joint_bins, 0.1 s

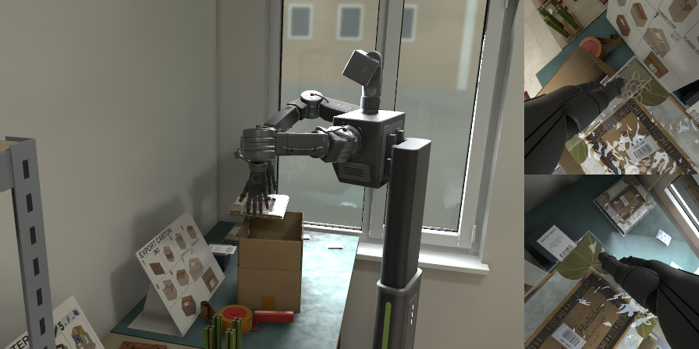R joints 103 0 -110 91 -76 68 -28, 416 132 1152, -26 57 -78, 32 -71 -63, 30, tips 58 74 73, 28 113 89, 4 121 94, -18 114 89, -39 95 78. L joints 113 71 -123 136 -92 76 -3, 371 230 1150, 25 -57 -78, 32 -71 63, 30, tips 58 -74 73, 27 -113 89, 5 -121 94, -18 -114 90, -39 -96 78. Torso joints 922. Base. Camera -578 1690 1714, 52 -82 -26, -84 -54 2

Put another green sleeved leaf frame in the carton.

128 128 128 129 128 128 129 49 128 128 128 128 128 128 128 128 128 128 128 128 128 128 128 128 128 128 129 128 128 128 48 128 128 128 128 128 128 128 128 128 128 128 128 128 128 128 128 124 129 129
